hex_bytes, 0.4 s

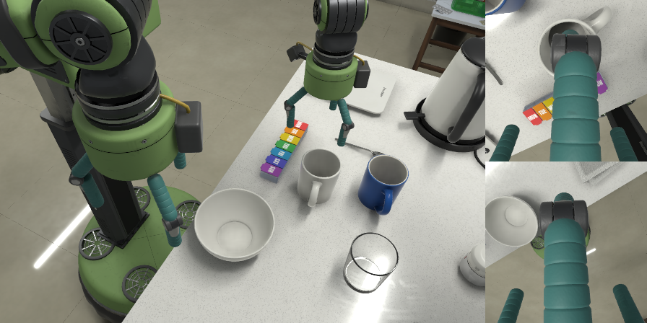R -95 372 247, 0 100 0, -46 0 -89, 102. L 155 542 534, 3 100 -7, -51 -4 -86, 102. Camera 714, 1 77 64, 100 -1 0

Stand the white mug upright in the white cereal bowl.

80080080080080080000086283E93A7DD827812000
